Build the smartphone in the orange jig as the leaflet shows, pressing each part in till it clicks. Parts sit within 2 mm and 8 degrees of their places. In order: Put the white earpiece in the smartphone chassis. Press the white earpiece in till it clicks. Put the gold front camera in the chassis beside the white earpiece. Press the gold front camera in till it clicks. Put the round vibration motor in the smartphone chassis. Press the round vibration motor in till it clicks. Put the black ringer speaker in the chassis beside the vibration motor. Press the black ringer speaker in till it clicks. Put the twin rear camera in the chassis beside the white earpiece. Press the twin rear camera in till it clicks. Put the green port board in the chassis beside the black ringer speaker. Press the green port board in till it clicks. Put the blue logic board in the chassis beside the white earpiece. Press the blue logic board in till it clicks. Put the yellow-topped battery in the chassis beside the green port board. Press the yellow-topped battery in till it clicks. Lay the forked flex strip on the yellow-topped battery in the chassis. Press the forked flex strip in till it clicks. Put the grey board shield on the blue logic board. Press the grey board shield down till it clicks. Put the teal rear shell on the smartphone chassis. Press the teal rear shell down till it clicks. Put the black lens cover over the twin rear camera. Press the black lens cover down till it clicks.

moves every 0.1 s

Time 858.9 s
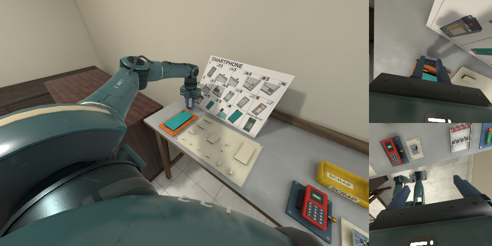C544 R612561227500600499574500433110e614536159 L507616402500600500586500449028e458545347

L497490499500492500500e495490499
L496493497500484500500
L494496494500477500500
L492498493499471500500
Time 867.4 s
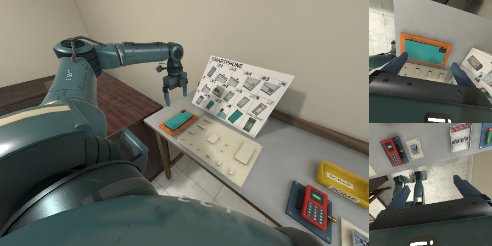C544 R612561227500600499575500433110e614536159 L488591384500600500567500574110e427533339

done
